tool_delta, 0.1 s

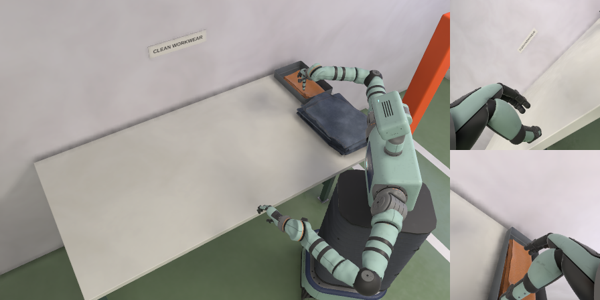R 455 1381 1727, -2 99 16, -17 -16 97, 80, tips 12 -7 104, 18 86 105, 3 86 105. L 204 1422 899, -36 86 35, 61 50 -61, 35, tips 13 -16 104, 18 -63 106, 4 -63 105. Base. Camera 1554, 2 75 66, 100 -3 0

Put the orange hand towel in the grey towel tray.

R527478487499502489499t500497499i500502499m500502500 L500500500500500500510t500507500i500493500m500493500 B500500500
